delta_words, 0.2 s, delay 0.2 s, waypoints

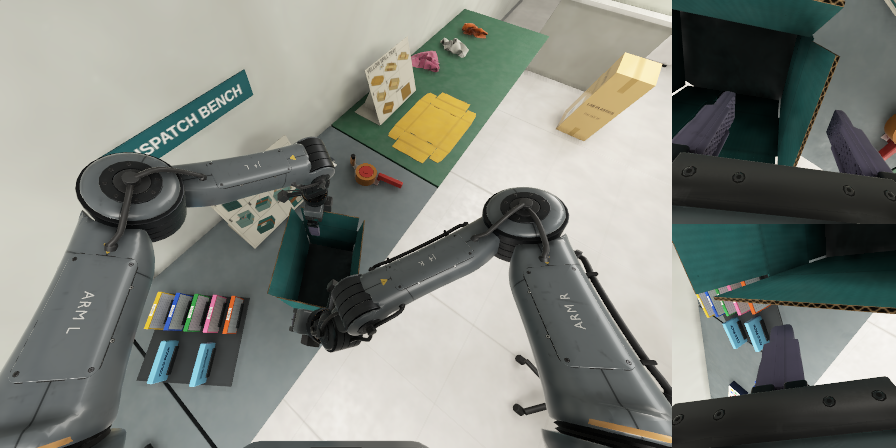R -101 649 33, -53 84 12, 83 54 -12, 0. L -57 649 336, 0 100 0, 16 0 99, 94. Base. Head 0 64. Camera 968, 0 90 44, 100 0 0

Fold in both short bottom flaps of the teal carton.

R right 7 down 27 away 34 tipaway 0 open 1 L left 6 down 25 near 36 ccw 1 close 1 B500500500 E499500
